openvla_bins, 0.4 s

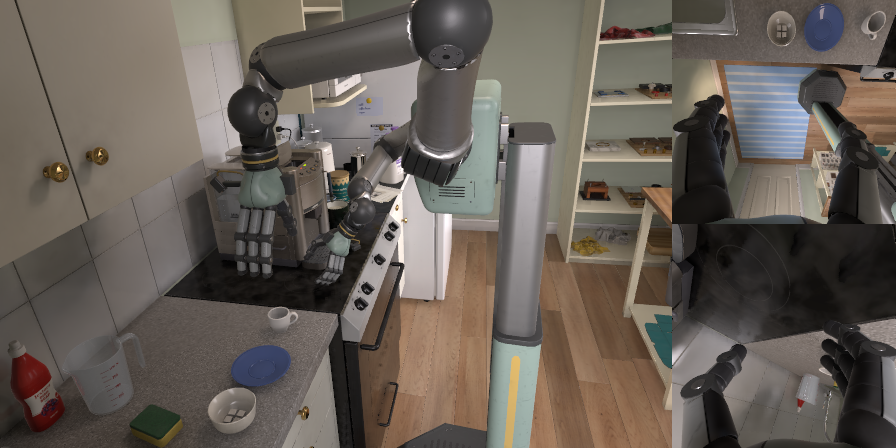R -62 136 1416, -60 74 30, 49 64 -60, 89, tips 0 -54 145, 23 52 147, 0 52 147, -23 52 147. L -108 39 800, 9 91 40, 33 -41 85, 126, tips 0 76 145, 23 -74 147, 0 -74 147, -23 -74 147. Base. Camera 790, -9 -91 -41

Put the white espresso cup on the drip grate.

93 155 58 84 165 149 180 128 128 128 128 128 128 128 128 128 128 128 128 128 128 128 128 128 128 255 128 128 128 128 128 128 128 128 128 128 128 128 128 128 128
